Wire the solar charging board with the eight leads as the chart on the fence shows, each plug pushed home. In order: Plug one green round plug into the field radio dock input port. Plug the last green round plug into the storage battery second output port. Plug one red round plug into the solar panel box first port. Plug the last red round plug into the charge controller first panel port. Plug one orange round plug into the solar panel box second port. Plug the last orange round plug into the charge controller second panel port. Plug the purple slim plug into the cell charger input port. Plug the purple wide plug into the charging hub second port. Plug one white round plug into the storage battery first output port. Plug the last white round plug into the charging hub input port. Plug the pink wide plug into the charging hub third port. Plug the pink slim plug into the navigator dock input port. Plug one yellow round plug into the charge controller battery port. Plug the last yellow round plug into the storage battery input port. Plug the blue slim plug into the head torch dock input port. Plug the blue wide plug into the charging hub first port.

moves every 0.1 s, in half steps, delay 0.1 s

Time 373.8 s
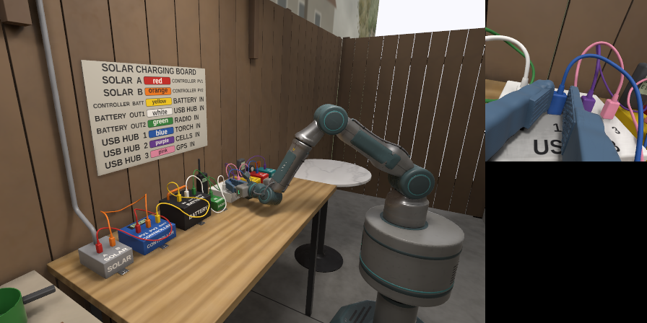C515 R484610560433505574574499567016e581529511

hold
hold
R502494501500500500510
R502494501500500500505
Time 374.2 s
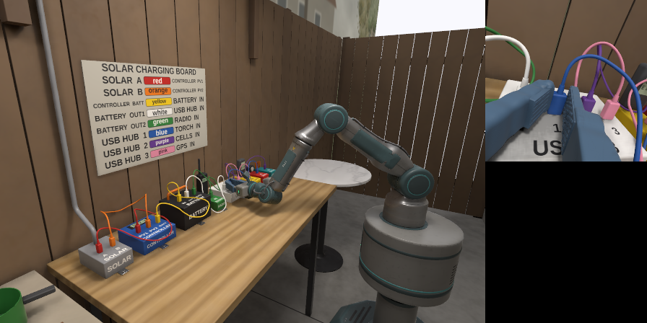C515 R484610560433506574574498567016e582528511

hold
hold
R506494495
R514492487
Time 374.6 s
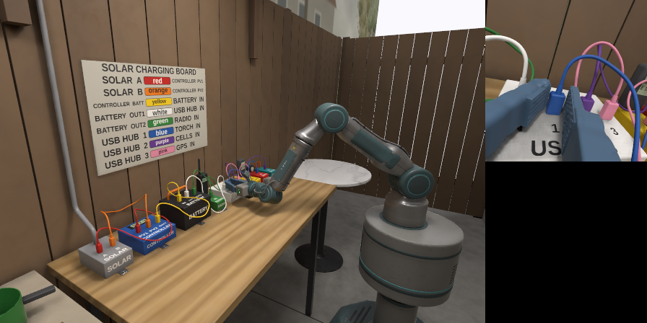C515 R484610560433506574574497567020e582528511

R526484476
R534476468
R538464469
R536454475
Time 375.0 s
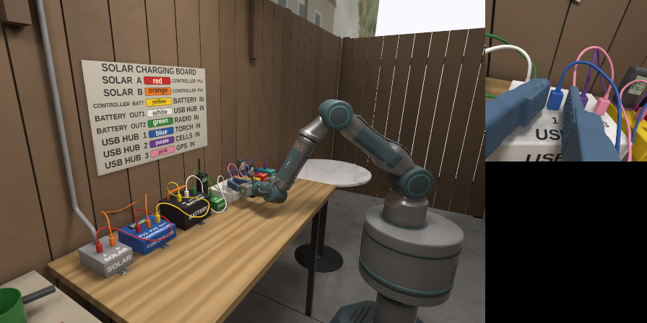C515 R489607555433506574574498567021e585524508

R533448480
R532446482
R540446476500500500519
R553442470
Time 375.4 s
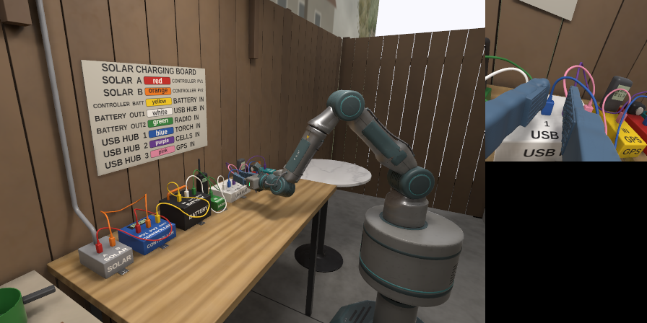C515 R495597550433506574574498567021e592516505

R563442464
R563440462
R565442463
R563442462
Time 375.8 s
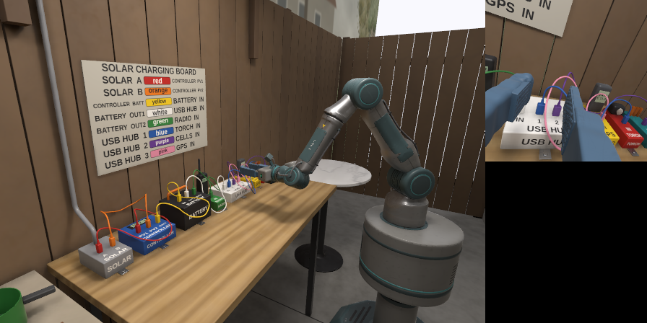C515 R507585543433506574574497567040e605506502

R550454471
R527476485
hold
hold
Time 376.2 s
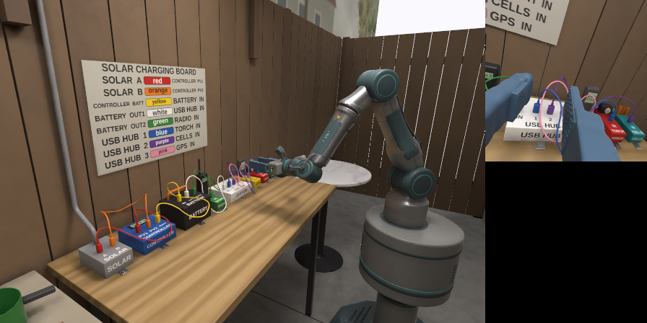C515 R515578538433506574574497567040e616499500

hold
hold
hold
R502496501
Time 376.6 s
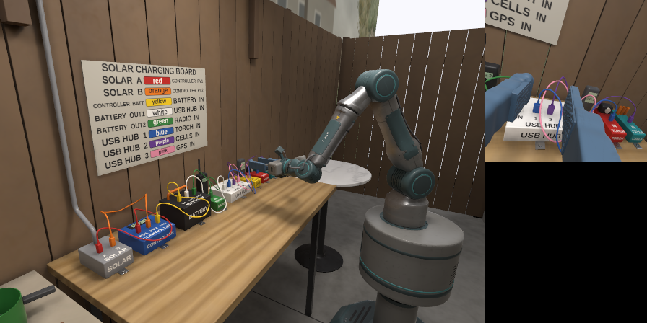C515 R515579538433506574574497567040e616499500

hold
hold
hold
hold
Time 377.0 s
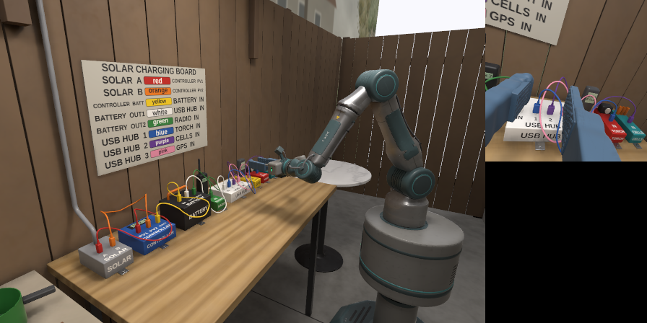C515 R515579538433506574574497567040e616499500

done
